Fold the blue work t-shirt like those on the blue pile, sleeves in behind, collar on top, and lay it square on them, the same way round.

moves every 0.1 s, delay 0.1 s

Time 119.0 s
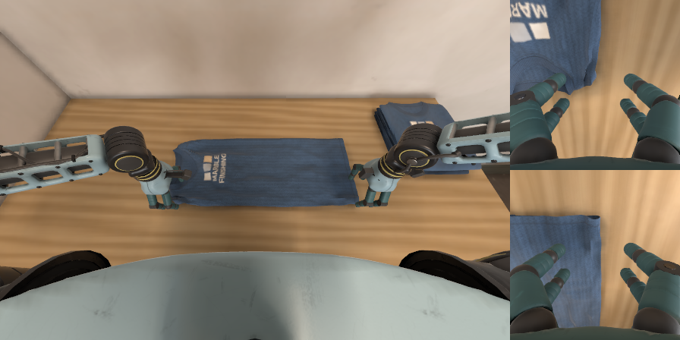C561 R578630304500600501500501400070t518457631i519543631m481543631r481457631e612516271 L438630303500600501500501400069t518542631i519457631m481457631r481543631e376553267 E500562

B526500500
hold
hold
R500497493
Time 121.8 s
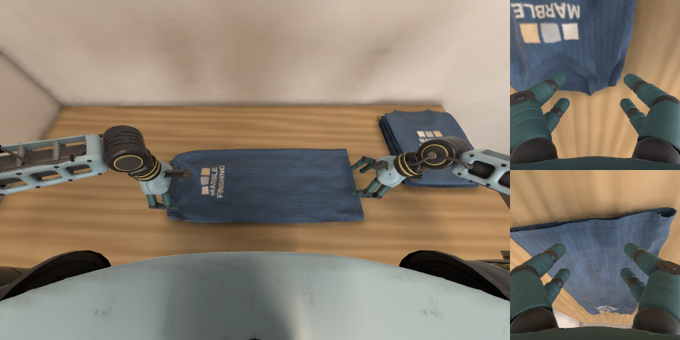C562 R581640315464592512484507402070t518457631i519543631m481543631r481457631e626554246 L438630303500600501500501400069t518542631i519457631m481457631r481543631e376552264 E500562

R366508530510459522500e458567570
R360497526512453517500e447548583
R365489519515448510500e438526590
R380486513517446502500e432503591
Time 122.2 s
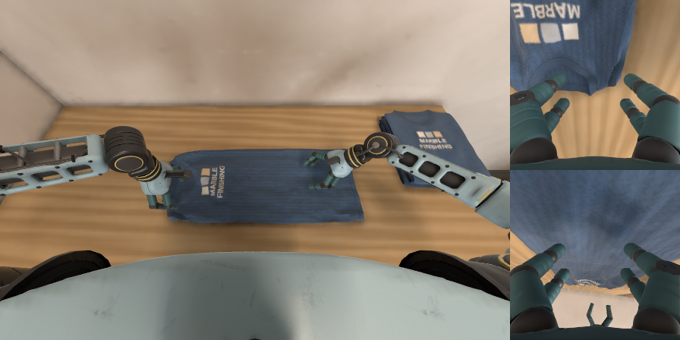C562 R543645325439579500518514403070t518457631i519543631m481543631r481457631e616577263 L438630302499600501500501400069t518542631i519457631m481457631r481543631e376552264 E500562

R401486510520445494500e429483586
R425488511521448488500e429466577
R449490516523451482500e431455565
R470490522523456478500e434447553
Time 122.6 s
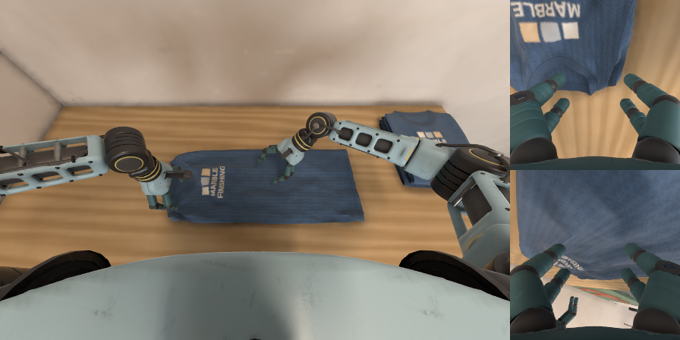C562 R510642328445581481567529432070t518457631i519543631m481543631r481457631e596576290 L438630302499600500500500400069t518542631i519457631m481457631r481543631e376553264 E500562

R487489529523461476500e439445540
R499486534522467476500e444445530
R506482537521473477500e452450520
R510480535518478479500e460455512
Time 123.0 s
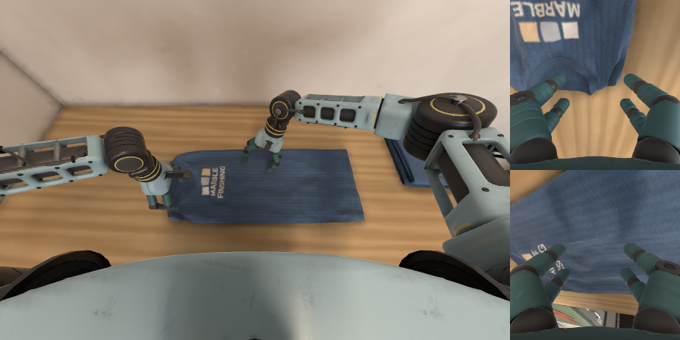C562 R504640336474595483594521474070t518457631i519543631m481543631r481457631e577560304 L438630302500600501500501400069t518542631i519457631m481457631r481543631e376552264 E500562

R511480531515484482500e467465507
R509484524511489487500e474474504
R506489515507493491500
hold
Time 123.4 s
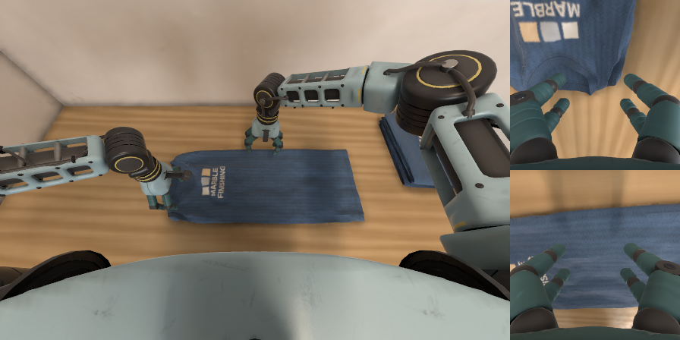C562 R507635346496600496600504496070t518457631i519543631m481543631r481457631e567549307 L438631302500600500500500400069t518542631i519457631m481457631r481543631e376553264 E500562

R502497502502498498500
R502498500
hold
hold
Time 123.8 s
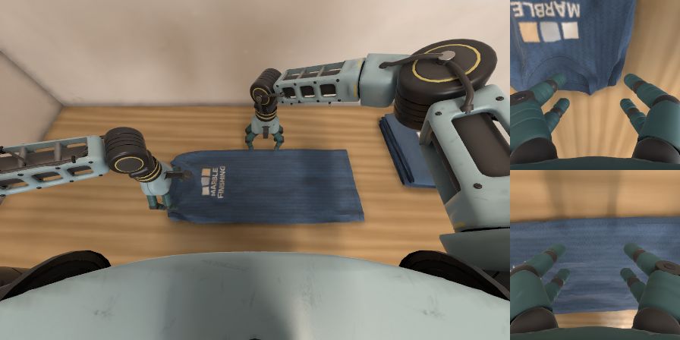C562 R507633348500600500600500500070t518457631i519543631m481543631r481457631e564546308 L438630302500600500500500400069t518542631i519457631m481457631r481543631e376553264 E500562

hold
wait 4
R501500500 L507499498500502500500
L514499497500505500500
L521498497500508500500
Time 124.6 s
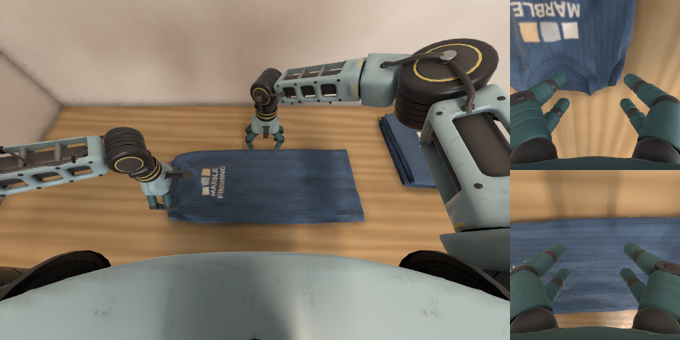C562 R508633348500600500600500500070t518457631i519543631m481543631r481457631e565546308 L439630302500600501499501400069t518542631i519457631m481457631r481543631e376553264 E500562

L526498496500510500500
L530498496500512500500
R501500499 L533498495500514500500
L536499494500515500500
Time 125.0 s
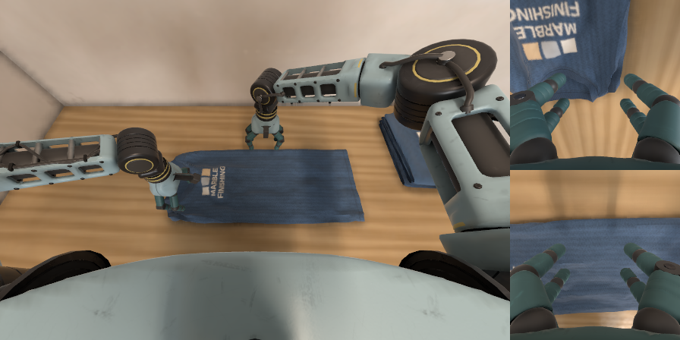C562 R508633348500600500600500500070t518457631i519543631m481543631r481457631e564546308 L445630301500600500490500400069t518542631i519457631m481457631r481543631e379553270 E500562

R500501499 L539499494500516500500
L541500494500518500500
R500502499 L542500494500519500500
R501502499 L543501494500520499500e533504536
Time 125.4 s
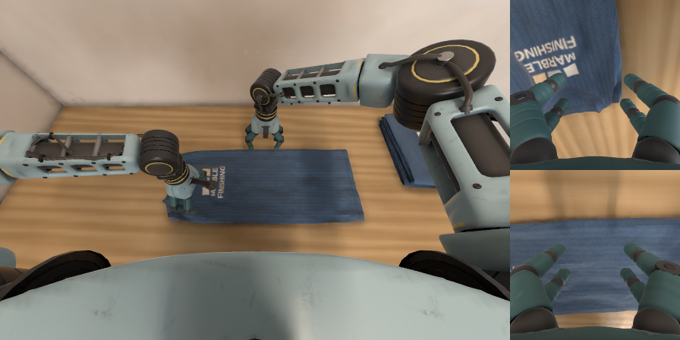C562 R507633349500600500600500500070t518457631i519543631m481543631r481457631e564547308 L456630300499600500474500403069t518542631i519457631m481457631r481543631e386555281 E500562

R500503499 L544501494500521499500e537502536
R500504499 L545502493500523499500
R500505499 L545503493500524500500
R500505500 L544505493500524500500
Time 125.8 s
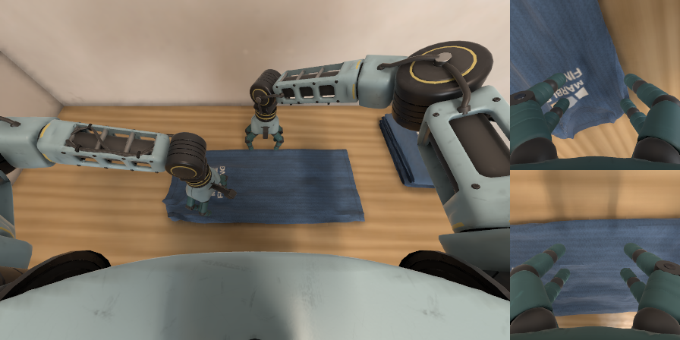C562 R507634349500600500600500500070t518457631i519543631m481543631r481457631e564547308 L469630298499600500454500411069t518542631i519457631m481457631r481543631e396555292 E500562

R500506500 L542506493500524500500
R500507499 L541507493500525499500
R500508499 L539508494500526499500
R500508499 L537509494500526499500
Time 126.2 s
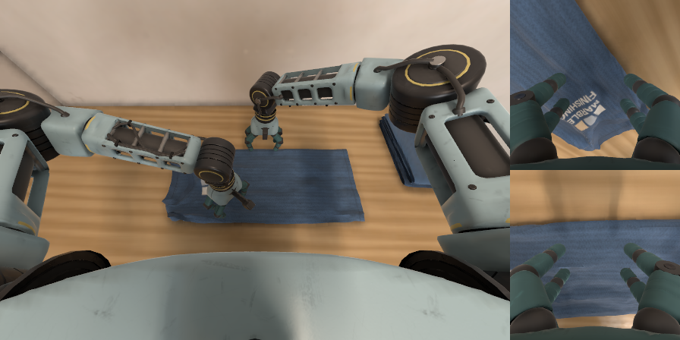C562 R507636349500600500600500500070t518457631i519543631m481543631r481457631e563548308 L482632297499600500433500426069t518542631i519457631m481457631r481543631e409557300 E500562

R500509499 L534510495500526499500
R500510499 L531511495500525499500
R500511499 L528512495500525499500e531504508
R500511499 L526514495500525500500
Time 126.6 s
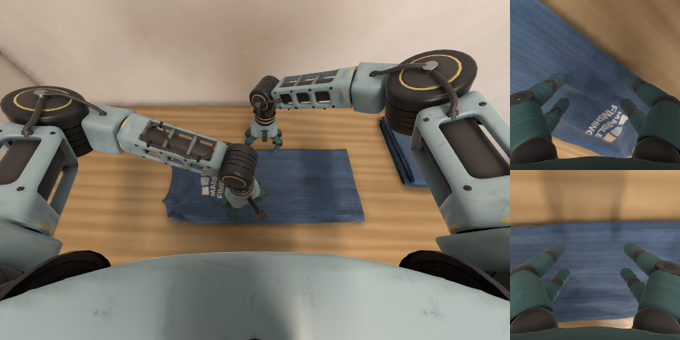C562 R507639349500600500600500500070t518457631i519543631m481543631r481457631e562550308 L492635295500600500415500447069t518542631i519457631m481457631r481543631e420560304 E500562

R499511499 L523514496500525500500
R499512499 L520515497500524499500
R499512499 L517515497500523499500
R500512499 L514516497500522499500
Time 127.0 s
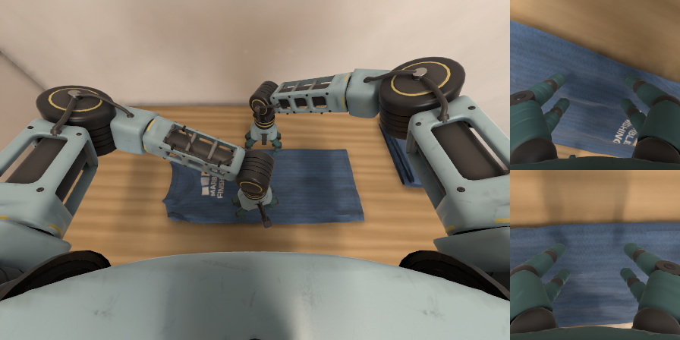C562 R507643349500600500600500500070t518457631i519543631m481543631r481457631e561552308 L500639294499600500405499470069t518542631i519457631m481457631r481543631e428561306 E500562

R500512499 L512516497501521500500
R500512499 L510516498501518500500
R500512499 L508516498501514500500
R500511499 L506515498500509500500
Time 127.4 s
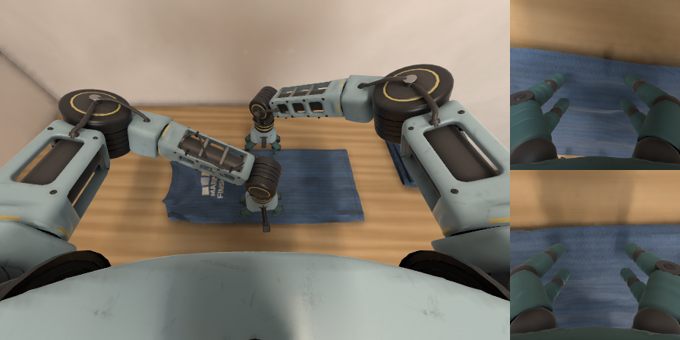C562 R506647349500600500600500500070t518457631i519543631m481543631r481457631e560555307 L504644294500600500400500492069t518542631i519457631m481457631r481543631e434564306 E500562

R500511499 L505514499
R500510499 L503513499
R500509499 L502512499
R500507499 L501511498
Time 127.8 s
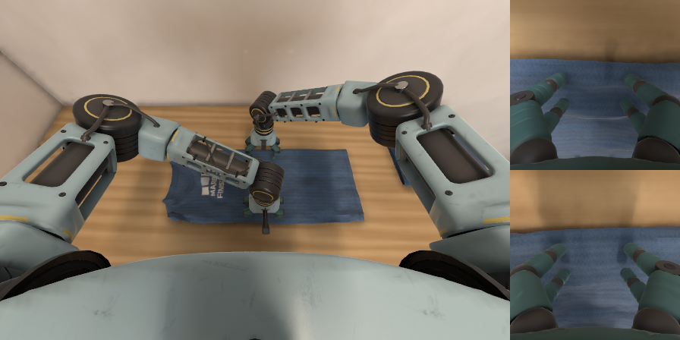C562 R506650349500600500600500500070t518457631i519543631m481543631r481457631e559557307 L506649294499600500400499500069t518542631i519457631m481457631r481543631e436566306 E500562

R500506499 L501509499
R500504499 L500506499
hold
hold
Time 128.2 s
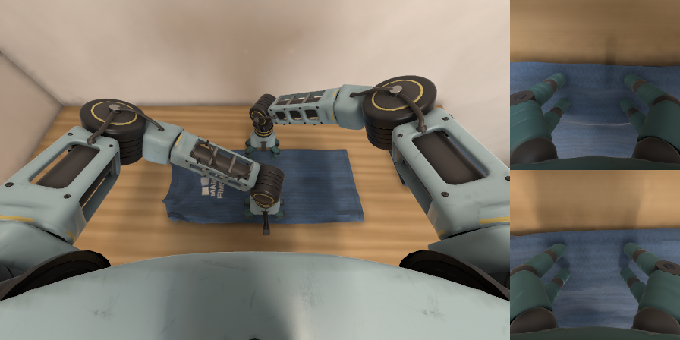C562 R506652349500600500600500500070t518457631i519543631m481543631r481457631e558559307 L506652294499600500400499500069t518542631i519457631m481457631r481543631e437568305 E500562

hold
L500500499
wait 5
R499499499
hold
hold
hold
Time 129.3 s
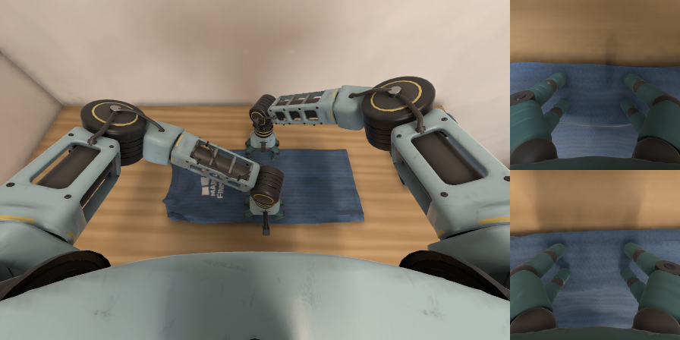C562 R506653349500600500600500500070t518457631i519543631m481543631r481457631e558559307 L506653293500600500400500500069t518542631i519457631m481457631r481543631e437568305 E500562

hold
R500500499 L500500499
R500501499 L500501499
R500502499 L500502499
R500503499 L500503499
R501503499 L500503499
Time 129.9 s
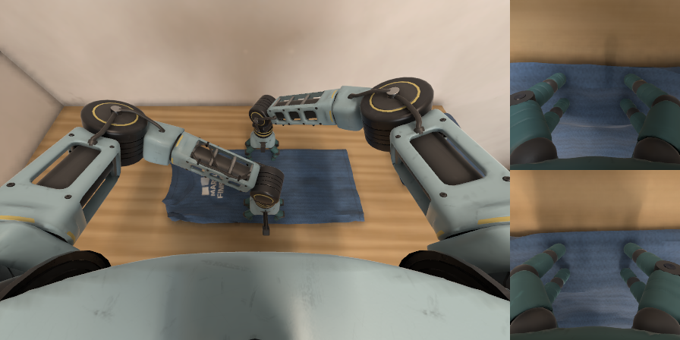C562 R506653349500600500600500500070t518457631i519543631m481543631r481457631e557559307 L506653293500600500400500500069t518542631i519457631m481457631r481543631e437568305 E500562

R501503499 L500503499
R500503499 L500503499
R500503499 L500503499
R500503498 L500503499
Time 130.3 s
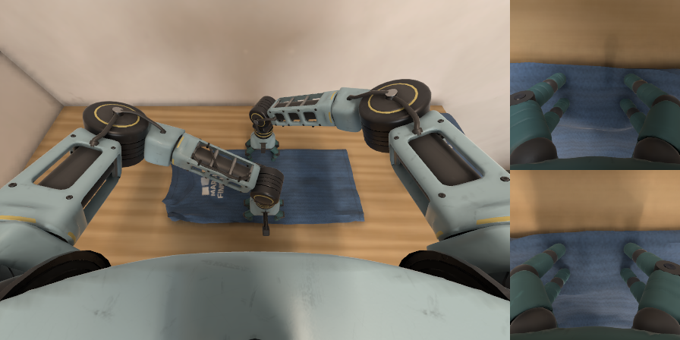C562 R506654349500600500600500500070t518457631i519543631m481543631r481457631e557560307 L506654293500600500400500500069t518543631i519457631m481457631r481543631e437569305 E500562

R500503498 L500503499
hold
R500502499 L500502499
L500502499
